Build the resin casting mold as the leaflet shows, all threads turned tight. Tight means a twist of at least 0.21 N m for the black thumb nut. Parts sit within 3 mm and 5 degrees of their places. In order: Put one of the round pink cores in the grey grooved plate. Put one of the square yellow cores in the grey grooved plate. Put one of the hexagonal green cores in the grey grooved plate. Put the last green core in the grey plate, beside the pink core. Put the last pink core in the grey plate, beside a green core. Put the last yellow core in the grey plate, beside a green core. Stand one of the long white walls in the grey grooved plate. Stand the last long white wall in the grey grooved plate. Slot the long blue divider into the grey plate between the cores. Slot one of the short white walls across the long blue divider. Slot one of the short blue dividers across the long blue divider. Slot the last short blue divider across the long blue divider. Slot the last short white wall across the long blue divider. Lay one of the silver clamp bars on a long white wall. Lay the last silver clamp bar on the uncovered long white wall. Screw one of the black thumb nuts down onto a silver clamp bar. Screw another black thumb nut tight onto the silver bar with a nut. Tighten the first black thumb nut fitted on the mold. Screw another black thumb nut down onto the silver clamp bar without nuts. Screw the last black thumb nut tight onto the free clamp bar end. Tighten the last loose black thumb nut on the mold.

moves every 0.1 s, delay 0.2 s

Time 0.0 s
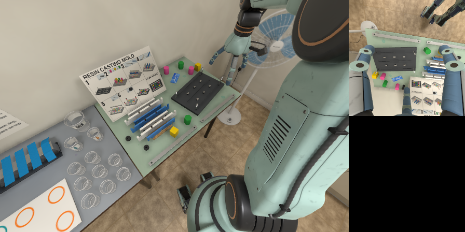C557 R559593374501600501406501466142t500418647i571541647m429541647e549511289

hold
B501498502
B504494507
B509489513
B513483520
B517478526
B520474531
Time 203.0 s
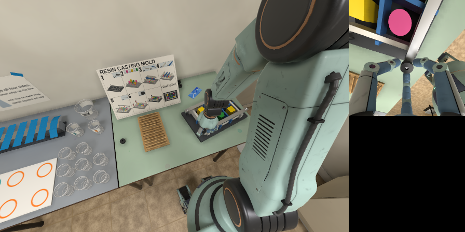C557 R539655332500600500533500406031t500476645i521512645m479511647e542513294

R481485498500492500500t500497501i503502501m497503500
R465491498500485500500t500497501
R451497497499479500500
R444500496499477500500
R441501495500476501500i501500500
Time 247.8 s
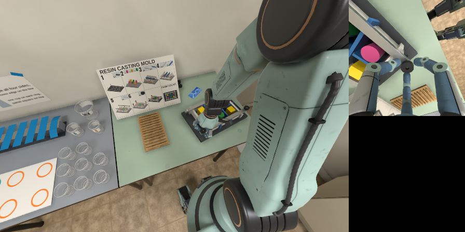C557 R539655332500600500429500429030t500478647i521512646m480512646e542514295

Rt500505498i496497498m505497498
Rt500509496i491495495m510494495
Rt500508496i492495496
hold
Rt500507497i492496497
Rt500508496i492495496m510494495
Rt500508497i491495496
hold
R500500500500504500500t500510496i489494495m513493494
R500500500500524500500t500512494i486492493m515491492
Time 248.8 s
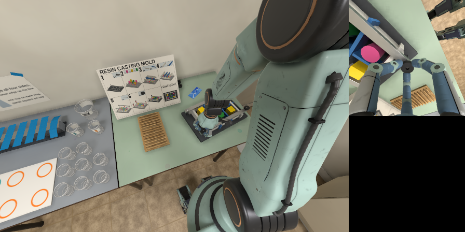C557 R539656332500600500429500429024t500481646i517510645m482510646e542514295

R501500500500545500500t500513494m516491492
R501500500500554500500i484494493m514489492
R500499499499556500500t500511495i483496493m513487492
R500499500499556500500
R500500500500556499500i482498492m512485491
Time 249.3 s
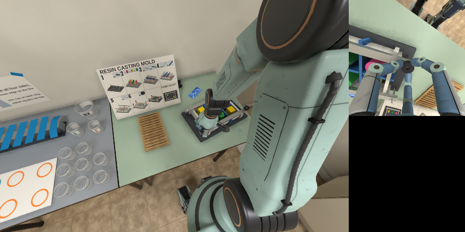C557 R539656332500600500401500489022t500483646i519507645m484513646e542514296

R500499500500556499500
R500499500500556500500t500513494i479497490m514484490
R500500501500557500500t500515492i477495488m517483488
R500500501500557499500t500517491i475494487m519482486
R500499501500556499500i475495487
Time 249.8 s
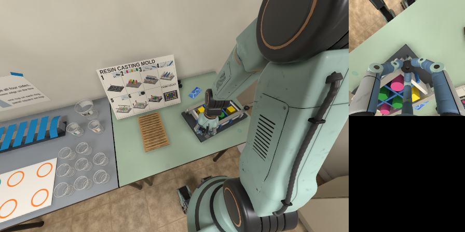C557 R539656332500600500442500581022t500482646i518508645m484512646e542514296

R501499501500557500500
R501499502500557500500i475496487m518481486
R501499502500557500500
R501499501500557500500
R501499501500552500500i474498487
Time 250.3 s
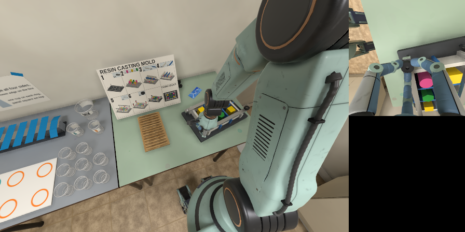C557 R539656332500600500543500590022t500482646i518507645m484511645e542514296

R501499501500533499500i472502487m515478486
R502499501500513499500t501517491i472507488m513473486
R502499502t501517491i471509488m511471486
Rt501517491i471510488m510470486
Rt501514494i477506492m509477490
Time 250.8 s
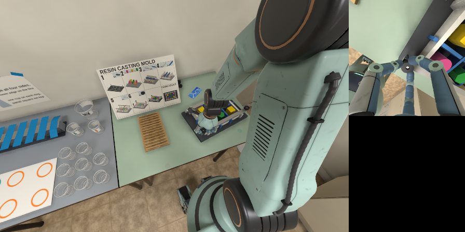C557 R539656332500600499587500550023t500482646i520501644m489516645e542514296

Rt500505498i493500498m504494498
Rt500499500i501500500m499501500
Rt500497500i503502500m497502500
Rt500496499i504504500m495502500
Rt500495499i505507501m491499501
Rt500495500i501510502m492497502
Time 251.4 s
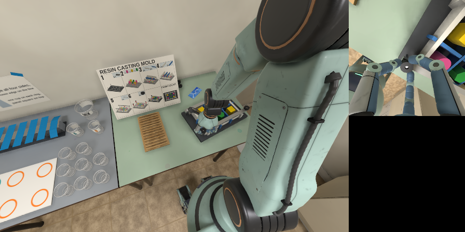C557 R539656332500600500587500549029t500477647i523501644m486518645e542514296

Ri499509502
Rt500499501i498507502m496497501
hold
Ri500502500
hold
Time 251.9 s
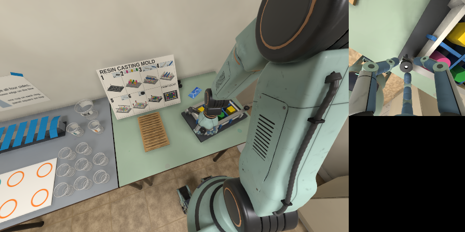C557 R539656332500600500587500549037t500473647i523513647m477514647e542514296

hold
R500494500
R500486500
R500475500
R500468500
R500472500
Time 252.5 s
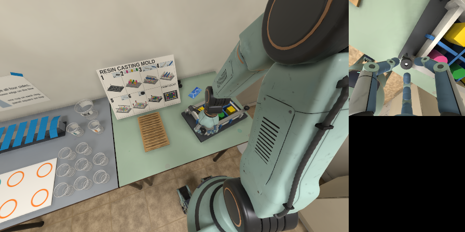C557 R539649332500600500587500549038t500473647i524513646m477514647e542511289

R500482500
R500492501
R500498501
hold
hold
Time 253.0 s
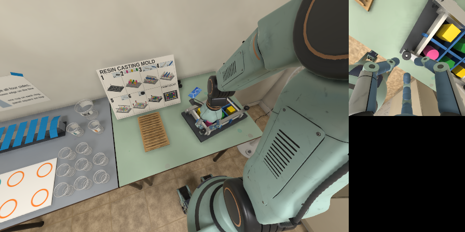C557 R539641332500600500587500549038t500473647i524513646m477514647e544508281

B501500500
B509497500
B522491500
B533485500
R500501504 B535484500
B526489500
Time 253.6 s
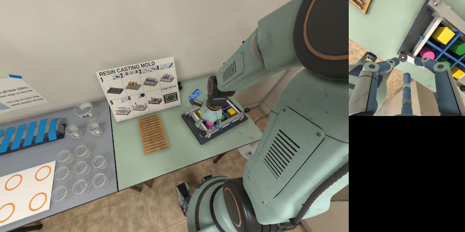C557 R539640333500600500587500549038t500473647i524513646m477514647e544508282

B511495500
hold
hold
hold
hold
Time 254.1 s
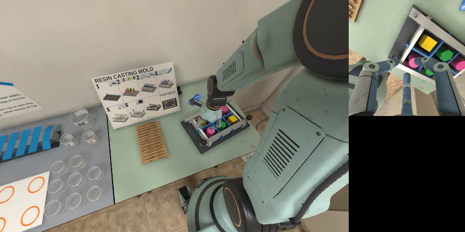C557 R539640332500600500587500549038t500473647i524513646m477514647e543508282

hold
hold
hold
hold
R500500501500499500500t500499500m499500500
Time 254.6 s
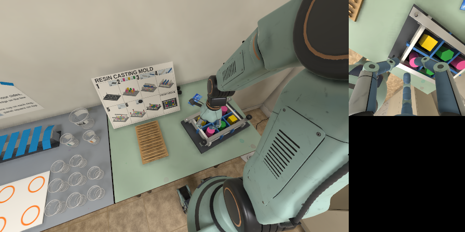C557 R539641332500600500587500549038t500473647i524513646m477514647e543508281

R498500506500493500500i501501500
R496500512500485501500
R492500523500472501500
R489500533501461501500
R487501538501454502500
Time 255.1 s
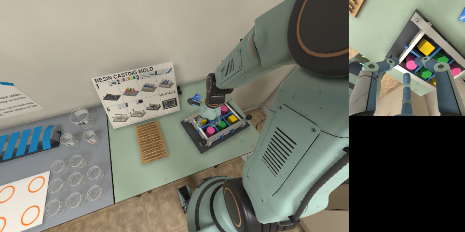C557 R537641338500600500573501569039t500472647i524514647m476514647e543509285

R486501541501451502500
R486500541501450502500
R486500541502449502500
R486500541502450503500
R486500541503450503500
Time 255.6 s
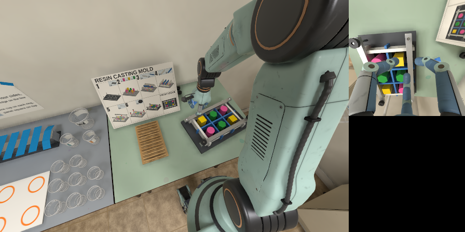C557 R530641360497600499489500599040t500472647i525514647m476514647e540516299

R487500541503450502500
R486500541504449502500
R486501541504450502500
R486501541504450502500
R486503541504450502500
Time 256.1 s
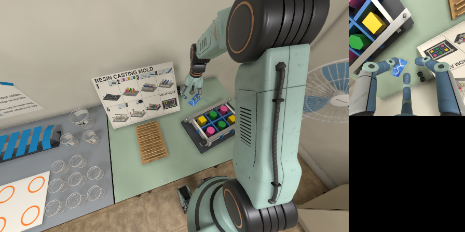C557 R522641382494600499413495549040t500472647i525514647m476514647e537527313

R486508541505450502500
R486521541505450502500
R486534540505451502500
R487545538505454502500
R489549534505459502500
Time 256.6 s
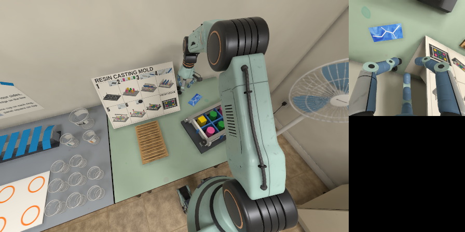C557 R514649405491600499410492457040t500472647i525514647m476514647e533547329

R493539523504471502500
R496525513503484501500
R499511505502493501500
R500504501
hold
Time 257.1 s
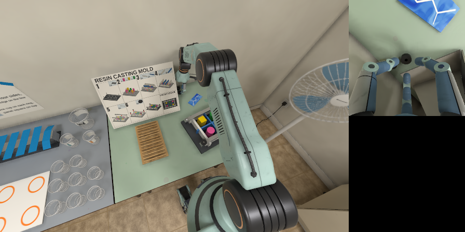C557 R510666416490599499440493421040t500472647i525514647m476514647e531567339

hold
hold
R502503500501501500500
R504506500
R502510500
R500514500
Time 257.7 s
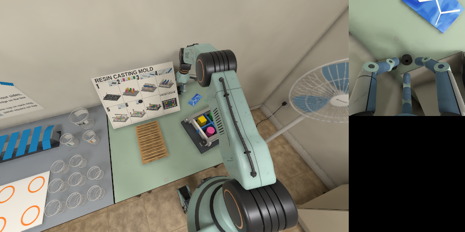C557 R511667416489599500439494421040t500472647i525514647m476514647e532567339

R499513500
R499508500
hold
R500501500
Rt500507500i495497500m505497500
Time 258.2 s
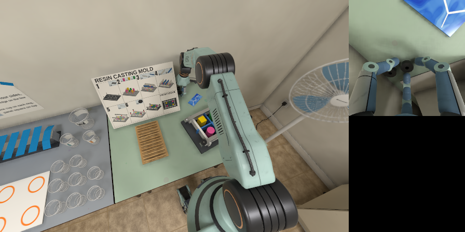C557 R511673416489599500439494421040t500472647i525514647m476514647e532570340

Rt500503499i498499499m502499499
Rt500507498i491495497m509495497
Rt500512495i484491493m516491493
Rt500516493i480488490m520488489
Rt500499501i501501501m499501501
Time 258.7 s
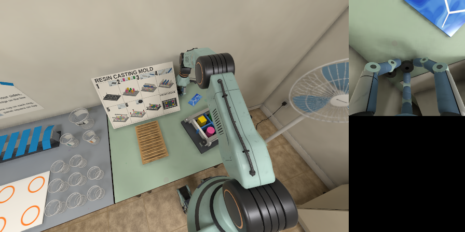C557 R511673416489599501439494421025t500479645i518510645m483510645e532570340

Rt500505498i494497498m506497498
Rt500511495i487493493m513493493
Rt500514494i483490491m517491491
Rt500514494i483490491m517490491
hold
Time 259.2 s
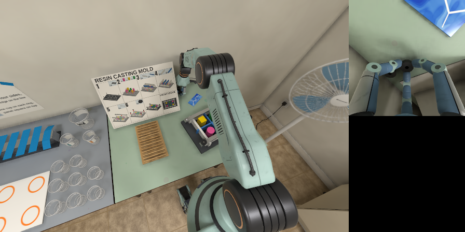C557 R511673416489599501439494421023t500480645i517510645m484509645e532570340

hold
R500492500m516491491
R501483500
R509468497
R519456493
